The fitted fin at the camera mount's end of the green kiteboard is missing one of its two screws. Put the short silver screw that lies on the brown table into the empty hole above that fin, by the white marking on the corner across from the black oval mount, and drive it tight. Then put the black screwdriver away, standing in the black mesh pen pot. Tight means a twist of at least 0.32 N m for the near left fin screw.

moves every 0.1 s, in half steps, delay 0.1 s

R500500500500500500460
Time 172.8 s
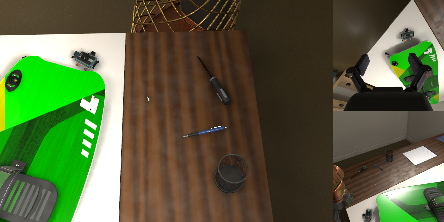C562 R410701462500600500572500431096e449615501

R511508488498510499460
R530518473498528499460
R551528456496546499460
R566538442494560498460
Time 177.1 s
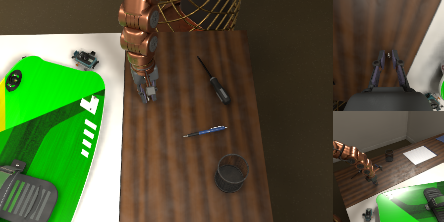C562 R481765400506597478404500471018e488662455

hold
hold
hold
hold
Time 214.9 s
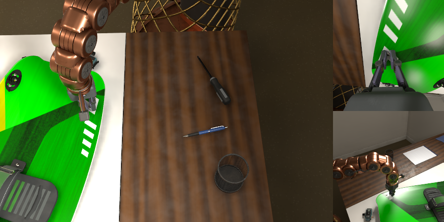C562 R438755386500600501401500485009e462686438

R500498500500520500500
hold
hold
R499502502
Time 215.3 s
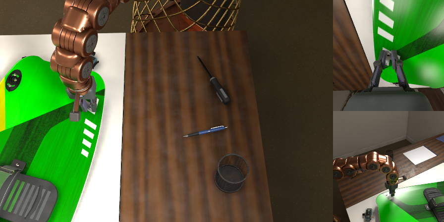C562 R438755386500600501400500502015e462685438

hold
hold
hold
R500498500500454500500
R500496500501410498500e500494497
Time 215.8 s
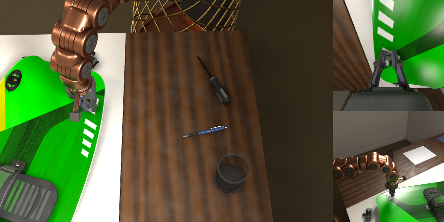C562 R438755386500600501400500501015e462685438

R499496502501390498500
R499498502501388498500
R500498500500386497500
R500498500498384499500
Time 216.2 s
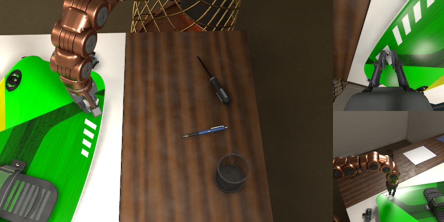C562 R438755386500600502424501435015e461683438

R497502500498382499500
R500498500500382497500
R499498502500382497500
R499498502500382497500
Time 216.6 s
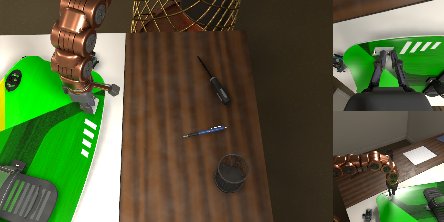C562 R438755386500600501499501400015e458679439

R499498502501382498500
R500502500501382498500
R500500500500384497500
R500502500500386497500
